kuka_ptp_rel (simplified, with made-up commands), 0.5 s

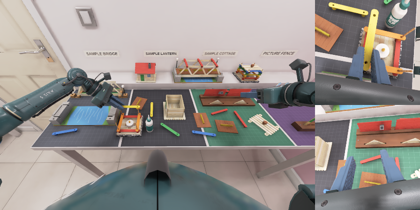R joints 113 96 -115 126 -114 43 27, 464 -374 211, 75 16 -64, 21 -98 0, 44. L joints 57 50 -58 89 -76 73 -62, 494 177 108, 0 -65 -76, -100 0 0, 13. Torso joints 386. Base. Head 0 46. Camera 109 0 513, 69 0 -72, 0 -100 0

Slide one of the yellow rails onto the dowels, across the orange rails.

L: PTP_REL {A1 -1.29, A2 -0.55, A3 -0.38, A4 -1.15, A5 -0.52, A6 -1.09, A7 -1.48}
L: GRIP(7.2)
